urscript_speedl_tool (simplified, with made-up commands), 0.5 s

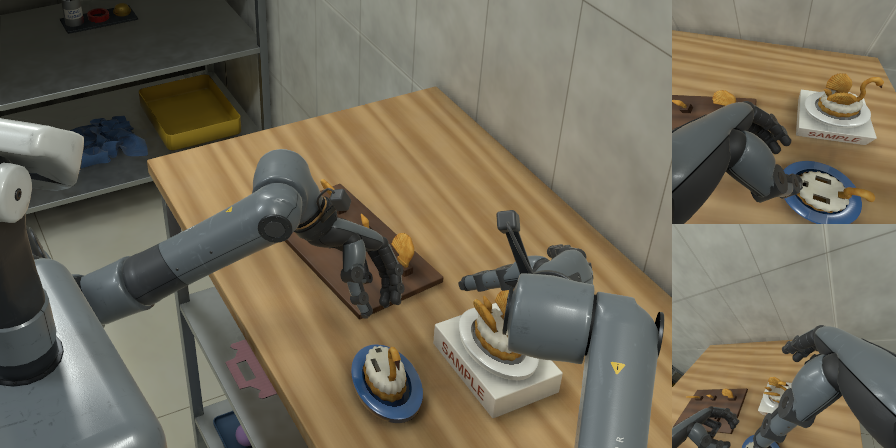R 200 718 829, -41 59 70, 90 11 43, 96, tips 17 -13 122, 29 106 124, 6 107 125, -18 107 121. L 58 931 1016, 27 78 -56, -62 -30 -72, 40, tips 17 -18 124, 26 -75 125, 6 -75 125, -13 -40 66. Base. Camera 1029, 0 62 79, 100 0 0

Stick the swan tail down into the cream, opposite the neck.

right: speedl(in_tool([0.000, 0.000, 0.000, 0.00, 0.00, 0.00]), a=5)
right: rq_move(0)
right: set_thumb([0.000, 0.000, 0.000])
right: set_index([0.000, 0.000, 0.000])
right: set_middle([0.000, 0.000, 0.000])
right: set_ring([0.000, 0.000, 0.000])
left: speedl(in_tool([-0.095, -0.132, -0.134, 0.10, -0.02, 0.02]), a=5)
left: rq_move(147)
left: set_thumb([0.000, 0.000, 0.000])
left: set_index([0.000, 0.000, 0.000])
left: set_middle([0.000, 0.000, 0.000])
left: set_ring([0.000, 0.000, 0.000])
set_base([0.000, 0.000, 0.000])
